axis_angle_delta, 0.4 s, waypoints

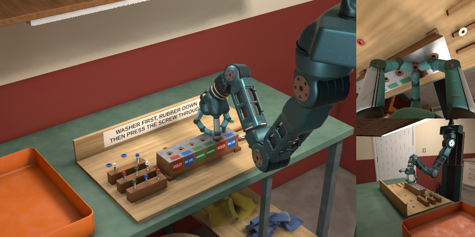R 448 -225 77, 0 0 -100, -100 -8 0, 13, tips 0 -15 136, 13 7 136, -12 7 136. Base. Camera -156 1149 987, 41 -77 -49, -88 -47 -1

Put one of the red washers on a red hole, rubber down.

position: 0.0 0.0 -0.2; rotation: -0.75 -0.64 0.19 0.1; gripper: 1.9; thumb: 0.0 -0.4 0.0; index: 0.3 0.2 0.0; middle: -0.4 0.2 0.0
